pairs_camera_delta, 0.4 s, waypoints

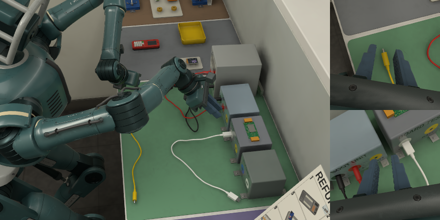R 166 3 1341, 67 59 45, -15 71 -69, 21. L -115 -104 1490, 27 9 96, 92 25 -28, 29. Base. Camera 1849, -1 -71 -71

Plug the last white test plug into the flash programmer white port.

R: position x=+11 y=+107 z=-103 rotation rx=+0.0 ry=+12.9 rz=+13.4 grip=+4 | L: position x=+1 y=+1 z=+1
